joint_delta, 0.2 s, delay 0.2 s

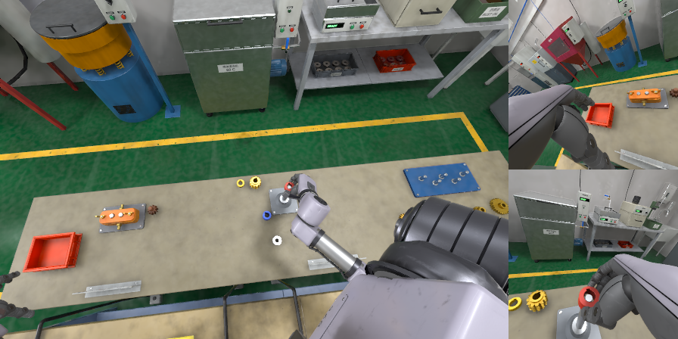R joints -34 0 115 -36 -55 95, 291 -347 202, 36 11 -93, 29 -96 -1, 31, tips 15 24 124, 23 70 125, 5 69 125, -12 43 56, -28 40 51. L joints 24 25 91 25 -78 0, 593 425 359, 0 0 -100, -100 0 0, 96, tips 15 12 123, 26 -105 124, 5 -106 125, -16 -106 122, -40 -102 103. Torso joints 720. Base. Camera 201 -43 990, 29 -30 -91, -72 -69 0

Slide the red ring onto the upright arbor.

R510504434476544546485t503522494i499487497m500491497r500499500l500500500 B500500500
